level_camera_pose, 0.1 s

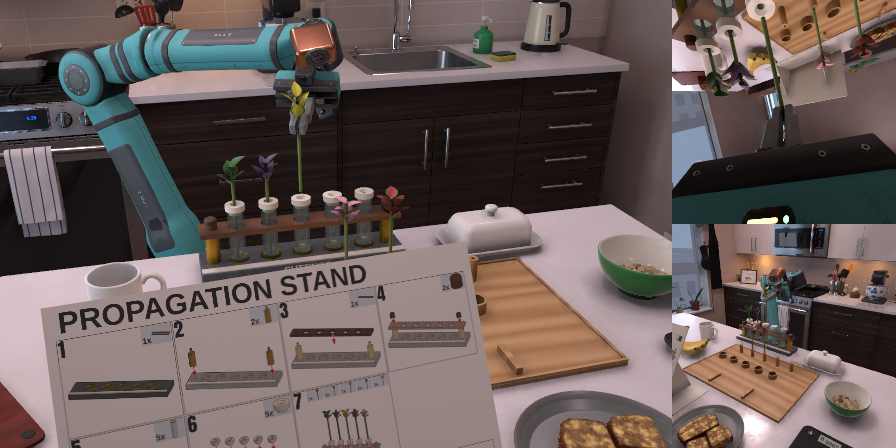R -66 324 1095, -13 42 -90, 99 0 -15, 5. Camera 582, 0 42 91, 100 1 0
R484581524487542410599500485005

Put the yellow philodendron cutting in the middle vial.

R484582523486542410599500485006
